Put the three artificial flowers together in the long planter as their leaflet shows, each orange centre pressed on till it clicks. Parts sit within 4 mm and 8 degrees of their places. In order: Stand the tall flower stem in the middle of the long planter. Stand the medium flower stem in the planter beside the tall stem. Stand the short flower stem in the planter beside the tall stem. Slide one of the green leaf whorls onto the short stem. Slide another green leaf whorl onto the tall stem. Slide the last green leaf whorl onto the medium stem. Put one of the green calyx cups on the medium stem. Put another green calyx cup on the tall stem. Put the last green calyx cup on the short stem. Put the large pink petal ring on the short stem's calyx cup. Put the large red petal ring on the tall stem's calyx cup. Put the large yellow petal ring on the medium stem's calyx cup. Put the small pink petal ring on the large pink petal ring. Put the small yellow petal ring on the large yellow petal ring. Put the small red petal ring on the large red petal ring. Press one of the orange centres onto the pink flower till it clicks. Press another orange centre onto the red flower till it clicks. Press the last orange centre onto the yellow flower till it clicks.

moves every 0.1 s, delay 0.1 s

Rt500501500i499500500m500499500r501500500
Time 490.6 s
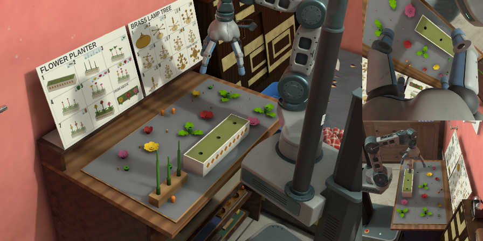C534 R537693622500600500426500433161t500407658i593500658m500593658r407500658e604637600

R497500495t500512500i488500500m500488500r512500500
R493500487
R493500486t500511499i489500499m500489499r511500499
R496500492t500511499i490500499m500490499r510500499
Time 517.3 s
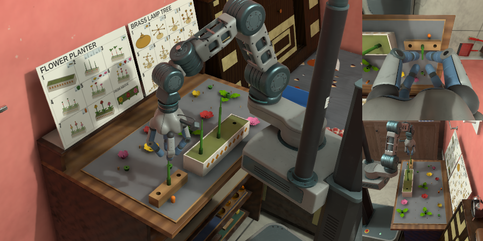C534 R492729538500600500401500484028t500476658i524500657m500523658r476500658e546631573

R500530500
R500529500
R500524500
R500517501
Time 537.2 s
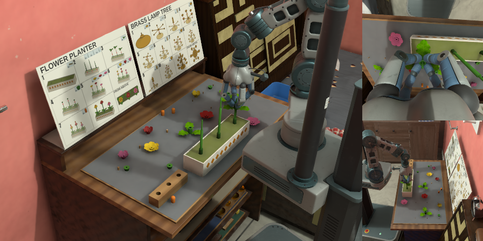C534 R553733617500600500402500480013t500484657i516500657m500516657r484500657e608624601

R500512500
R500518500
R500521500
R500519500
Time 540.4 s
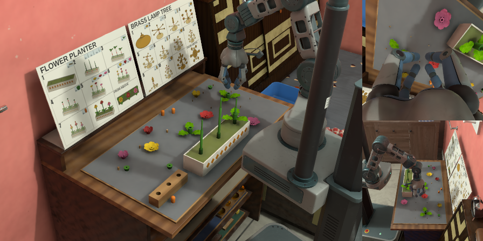C534 R553738661500600499419499441025t500478657i522500657m500522657r477500657e595631619

R499530544502489500500
R499531542501489500500
R499530539501490501500
R499526529501493501500
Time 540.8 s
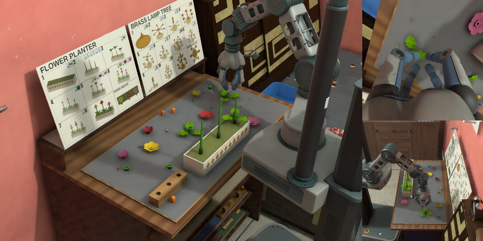C534 R553751680501600499430499429025t500478657i522500657m500522657r477500657e588640633

R499520518502496500500
R499511508502498500500
hold
hold
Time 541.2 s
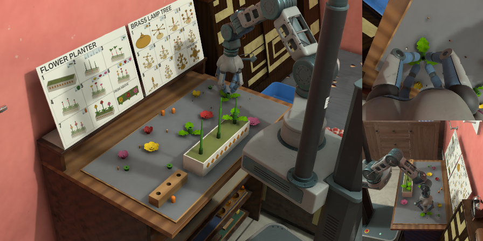C534 R553758687500600500434500425025t500478657i522500657m500522657r477500657e585647641

hold
hold
hold
R500506499500499500500
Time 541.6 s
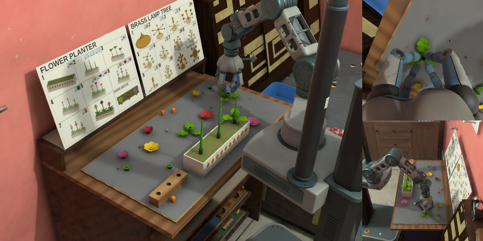C534 R553758687500600500434500425025t500478657i522500657m500522657r477500657e585647641

R500512499
R500514499500498500500
R500513499
R500508499
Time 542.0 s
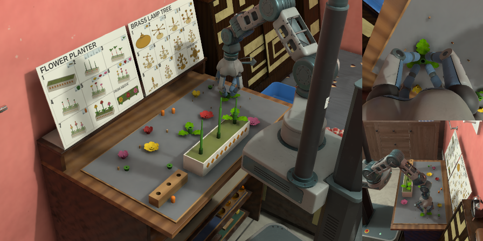C534 R553763686500600500435500424025t500478657i522500657m500522657r477500657e584649642

hold
R500501500m500501501
hold
Rt500504501i496500501m500497501r503500501
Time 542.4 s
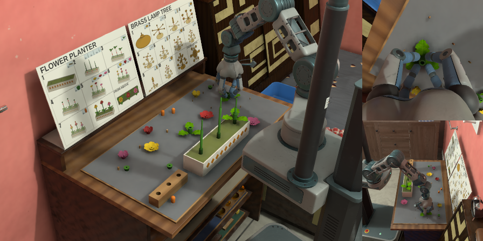C534 R553764686500600500435500424024t500478657i522500657m500521657r478500657e583650642

Rm500496501
Rt500505500i495500500m500496500r504500500
Rt500505499i495500499m500496500r505500500
Rt500503499m500497499r503500499
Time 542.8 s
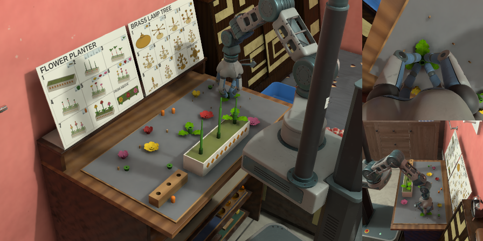C534 R553764686500600500435500424016t500482658i518500658m500517657r482500657e583650642

Rt500505498i493500497m500493497r506500497
R500499500t500506496i491500495m500491495r508500495
R500491499t500504498i494500497m500494497r505500497
R499482497
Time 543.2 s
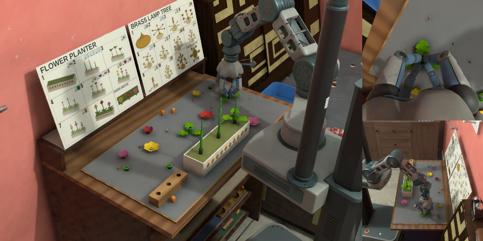C534 R553764686500600500435500424014t500484657i516500657m500516657r483500657e583650642

R498475488500503500500i495500498
R496472477499506500500t500504498
R494469468499508500500i495500497m500494497r506500497e510478473
R493468462500509500500t500505497i493500496m500493496r507500497e512478469
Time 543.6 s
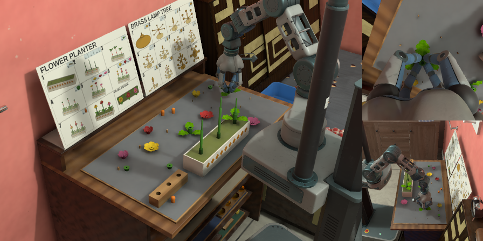C534 R551751677500600500430500429014t500483657i516500657m500516657r483500657e587641633

R493468459500509500500t500506498m500492496
R493468457499509500500
R492469458499510499500
R492470457499510499500r508500496
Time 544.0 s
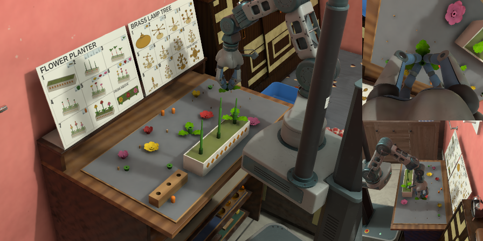C534 R548739662500600501422500438014t500484657i516500657m500516657r483500657e591633623

R492470457499510500500
R492470457499510500500
R492470457499510500500
R492470456499509500500
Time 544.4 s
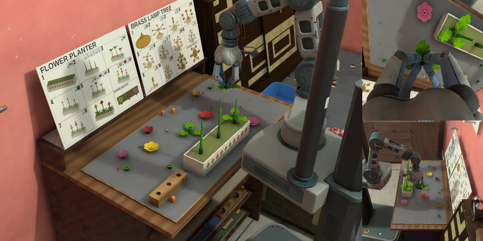C534 R545726644500600501413500450014t500484658i516500657m500516657r483500656e598627610

R492470456498509499500
R492470457498510499500
R491470457499510500500
R491471456499510500500
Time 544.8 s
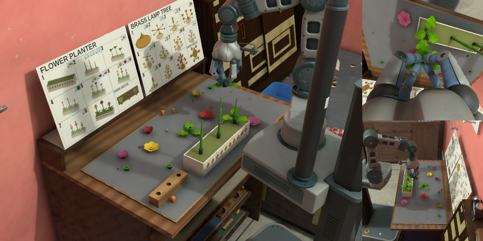C534 R542713625500600501407500463014t500484658i516500657m500516657r483500656e605624603

R491475454499510500500
R491481453499509499500
R492486454499508499500
R492491459499508500500
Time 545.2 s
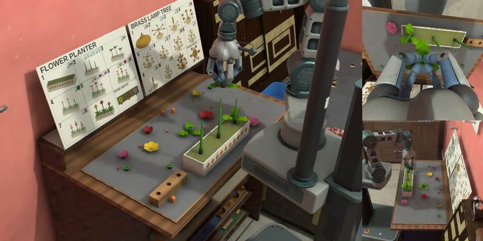C534 R538703606500600501403500477014t500484658i516500657m500516657r483500656e609624601

R494499470499506500500
R496505481
R498505491499501500500
hold
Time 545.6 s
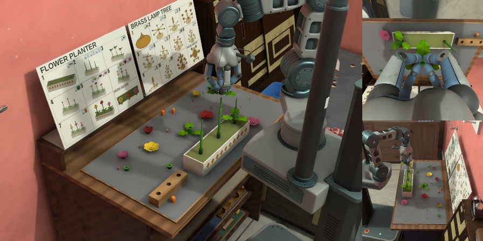C534 R536703594500600501401500484014t500484658i516500657m500516657r483500656e606624602

hold
hold
R500504500500499500500
R500507500500497500500
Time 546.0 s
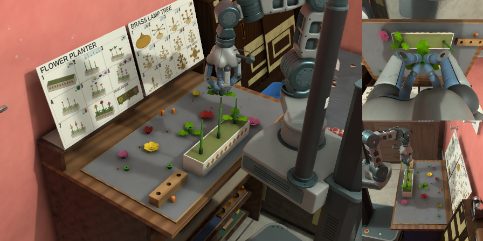C534 R536704594500600500401500484014t500484658i516500657m500516657r483500656e606624602

R500510500
R500513500
R500517500
R500519500t500506497i493501497m499492496r507501497
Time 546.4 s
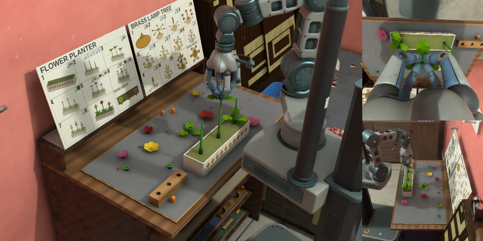C534 R536709594500600500402500482014t500484658i516500657m500516657r483500656e605624602

R500518500
R501516500
R501512500
R500508500
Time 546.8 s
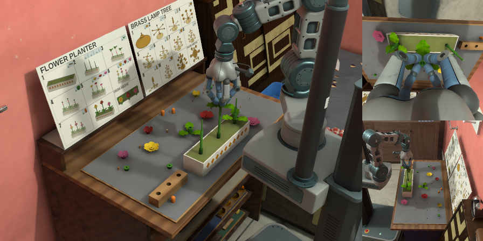C534 R536717594500600500402500482013t500484657i516500657m500516657r483500657e602624602

R500504500
R500502500
hold
hold
R500507500
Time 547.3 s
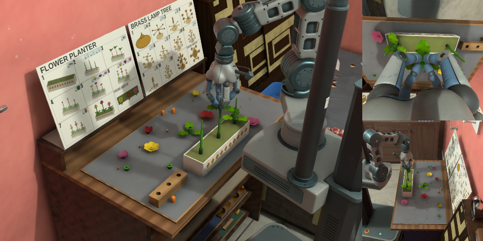C534 R536718594500600500402500482013t500484657i516500657m500516657r483500657e602624602

R500515500
R500522500
R500525500
R500526500
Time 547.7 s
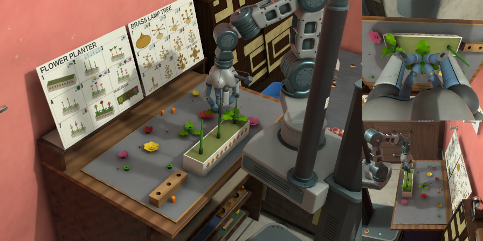C534 R536724594500600500402500482013t500484657i516500657m500516657r483500657e599624601

R500526500
R500523500
R500518500i494501497m499492496r507501497e490505497
R501510500
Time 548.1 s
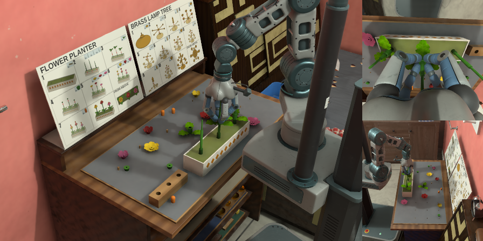C534 R536735594500600500402500482013t500484657i516500657m500516657r483500657e592624601

hold
hold
hold
Ri494501497m499491496r507501497
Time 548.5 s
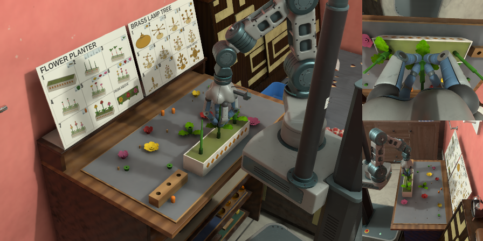C534 R536737594500600500402500482013t500484657i516500657m500516657r483500657e591625600

Rt500504498i496501498m499495497r505501498
R499499500t500501500i499500500m500499500r501500500
Rt500498500i502500500m500502500r498500500
R500498500t500496500i504500500m500504500r496500500
R500494500t500496500i504500500m500504500r496500500
